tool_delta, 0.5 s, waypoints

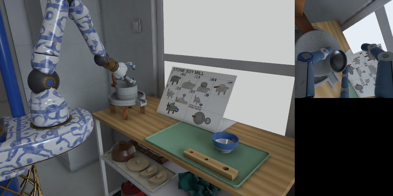R -111 288 1247, 47 55 69, 88 -35 -32, 72, tips 0 -40 147, 48 28 147, -29 22 148. Base. Camera 521, -1 32 95, 100 4 0

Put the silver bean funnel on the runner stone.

R497497501498500498485t500509498i500500500m506491498
